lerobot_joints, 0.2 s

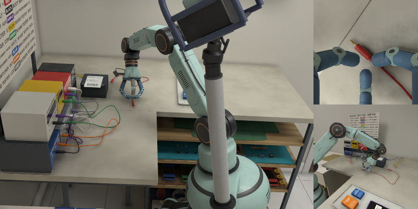R joints 37 29 81 20 91 19, 382 -212 875, -25 48 -84, 39 -75 -54, 20, tips 0 -18 132, 15 9 132, -16 9 132. Torso joints 114. Base. Camera -117 1117 1683, 24 -83 -51, -95 -31 6
{"j1.pos": 37.1, "j2.pos": 29.0, "j3.pos": 81.2, "j4.pos": 20.2, "j5.pos": 91.1, "j6.pos": 18.9, "grip.pos": 14, "thumb_x.pos": 0.0, "thumb_y.pos": -18.0, "thumb_z.pos": 132.5, "index_x.pos": 15.3, "index_y.pos": 9.0, "index_z.pos": 132.2, "middle_x.pos": -15.6, "middle_y.pos": 9.0, "middle_z.pos": 132.5, "t1.pos": 114.4, "forward.pos": 0.0, "left.pos": 0.0, "turn_left.pos": 0.0}

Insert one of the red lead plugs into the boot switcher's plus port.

{"j1.pos": 36.7, "j2.pos": 29.3, "j3.pos": 83.3, "j4.pos": 20.4, "j5.pos": 88.6, "j6.pos": 18.4, "grip.pos": 14, "thumb_x.pos": 0.0, "thumb_y.pos": -18.0, "thumb_z.pos": 132.5, "index_x.pos": 15.5, "index_y.pos": 9.2, "index_z.pos": 132.3, "middle_x.pos": -15.9, "middle_y.pos": 8.6, "middle_z.pos": 132.7, "t1.pos": 114.4, "forward.pos": 0.0, "left.pos": 0.0, "turn_left.pos": 0.0}
